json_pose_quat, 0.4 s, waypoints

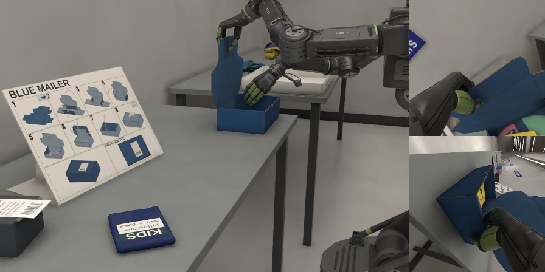R 589 -124 52, 64 5 -77, -3 100 3, 4, tips 15 37 124, 21 56 125, 5 56 125, -13 57 121, -28 53 109. L 648 27 286, 20 1 -98, -98 0 -20, 0, tips 15 -39 124, 21 -51 125, 3 -51 126, -12 -51 122, -28 -53 110. Base. Camera 131 1619 466, 34 -89 -30, -94 -35 -1
{"right": {"position": [0.589, -0.124, 0.052], "rotation": [0.342, -0.009, 0.939, 0.021], "gripper": 0.004, "thumb": [0.015, 0.037, 0.124], "index": [0.021, 0.056, 0.125], "middle": [0.005, 0.056, 0.125], "ring": [-0.013, 0.057, 0.121], "little": [-0.028, 0.053, 0.109]}, "left": {"position": [0.648, 0.027, 0.286], "rotation": [0.076, -0.703, 0.703, -0.069], "gripper": 0.000, "thumb": [0.015, -0.039, 0.124], "index": [0.021, -0.051, 0.125], "middle": [0.003, -0.051, 0.126], "ring": [-0.012, -0.051, 0.122], "little": [-0.028, -0.053, 0.110]}, "base": [0.000, 0.000, 0.000]}

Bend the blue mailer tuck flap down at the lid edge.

{"right": {"position": [0.589, -0.125, 0.052], "rotation": [0.342, -0.007, 0.939, 0.022], "gripper": 0.000, "thumb": [0.018, 0.066, 0.110], "index": [0.020, 0.040, 0.118], "middle": [0.004, 0.048, 0.122], "ring": [-0.012, 0.053, 0.120], "little": [-0.027, 0.051, 0.109]}, "left": {"position": [0.643, 0.028, 0.283], "rotation": [0.175, -0.689, 0.683, -0.169], "thumb": [0.019, -0.069, 0.109], "index": [0.020, -0.039, 0.119], "middle": [0.004, -0.042, 0.121], "ring": [-0.012, -0.046, 0.120], "little": [-0.028, -0.052, 0.109]}}
